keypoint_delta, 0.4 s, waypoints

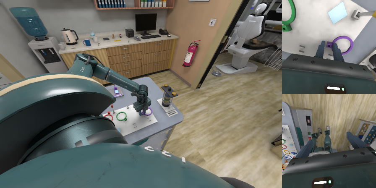R 388 186 -23, 0 100 0, 69 0 -72, 110. L 9 566 393, 0 100 0, 84 0 55, 27. Base. Head 46 44. Camera 595, 0 69 72, 100 0 0

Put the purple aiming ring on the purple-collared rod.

L500500500484500489516500510 B500500500
